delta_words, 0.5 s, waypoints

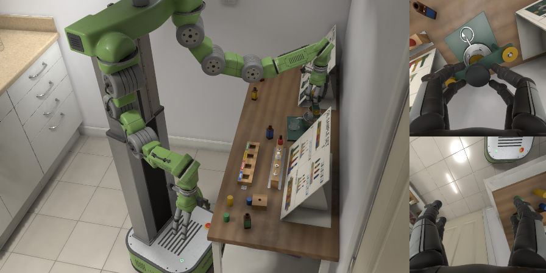R -114 1179 916, 0 100 0, 55 0 83, 126, tips 18 -74 147, 18 74 147, -18 74 147, -18 -74 147. L 441 1156 1557, 0 100 -1, 63 0 78, 46, tips 19 31 146, 18 -31 146, -18 -31 146, -18 31 147. Base. Camera 1350, -4 66 75, 100 6 0

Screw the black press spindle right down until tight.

R right 0i500500500m500500500r500500500 L right 1 down 1 ccw 64 open 1t500500500i500500500m500500500r500500500 B500500500
